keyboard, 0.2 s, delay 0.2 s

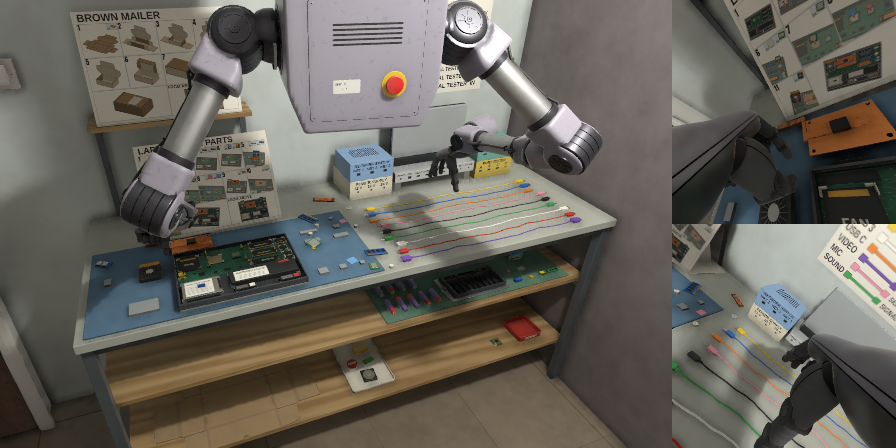R 339 641 1330, 0 100 0, -43 0 90, 96, tips 15 -12 123, 26 105 124, 5 106 125, -16 106 122, -40 102 103. L -495 754 1119, 2 100 -1, 69 -2 -72, 10, tips 15 -29 124, 22 -65 125, 5 -44 74, -11 -40 66, -27 -37 60. Base. Camera 814, 0 52 86, 100 0 0

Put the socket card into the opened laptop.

L> a33 s6 q8 x1
